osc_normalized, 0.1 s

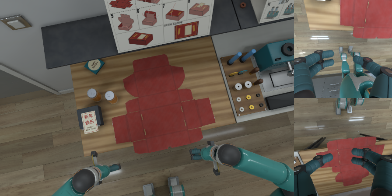R 438 -198 259, 0 14 -99, -2 99 14, 41, tips 0 -32 131, 12 27 131, -12 27 131. L 441 222 257, 1 -14 -99, 1 -99 14, 42, tips 0 31 131, 12 -28 131, -12 -28 131. Base. Camera 548 25 1193, 18 -3 -98, -17 -99 0

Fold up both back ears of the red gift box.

[0.000, 0.000, 0.000, 0.000, 0.000, 0.000, 0.42, 0.000, -0.007, 0.010, 0.000, -0.012, -0.006, 0.000, -0.012, -0.006, 0.000, 0.000, 0.000, 0.000, 0.000, 0.000, 0.42, 0.000, 0.007, 0.010, 0.000, 0.006, -0.007, 0.000, 0.006, -0.007, 0.064, -0.065, 0.005]
